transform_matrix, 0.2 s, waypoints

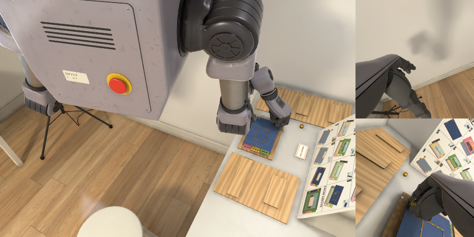R 423 -406 781, 0 6 -100, -27 -96 -6, 6, tips 12 36 124, 21 58 125, 5 58 125, -12 43 56, -28 40 51. L 488 386 893, 0 0 -100, -100 0 0, 96, tips 15 12 123, 26 -105 124, 5 -106 125, -16 -106 122, -40 -102 103. Base. Camera -405 -270 1619, 65 23 -73, 29 -96 -5
right matrix: 0.963 -0.268 -0.004 0.423 -0.267 -0.962 0.063 -0.406 -0.021 -0.059 -0.998 0.781; gripper: 0.006; thumb: 0.012 0.036 0.124; index: 0.021 0.058 0.125; middle: 0.005 0.058 0.125; ring: -0.012 0.043 0.056; little: -0.028 0.040 0.051
left matrix: 0.001 -1.000 0.003 0.488 -1.000 -0.001 -0.001 0.386 0.001 -0.003 -1.000 0.893; gripper: 0.096; thumb: 0.015 0.012 0.123; index: 0.026 -0.105 0.124; middle: 0.005 -0.106 0.125; ring: -0.016 -0.106 0.122; little: -0.040 -0.102 0.103
base: 0.000 0.000 0.000

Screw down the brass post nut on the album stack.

right matrix: 0.808 -0.589 -0.009 0.422 -0.588 -0.806 0.064 -0.407 -0.044 -0.046 -0.998 0.780; gripper: 0.000; thumb: 0.022 0.077 0.100; index: 0.019 0.036 0.115; middle: 0.005 0.038 0.114; little: -0.028 0.041 0.051
left matrix: 0.001 -1.000 0.002 0.487 -1.000 -0.001 -0.002 0.386 0.002 -0.002 -1.000 0.893
base: -0.001 0.000 -0.001
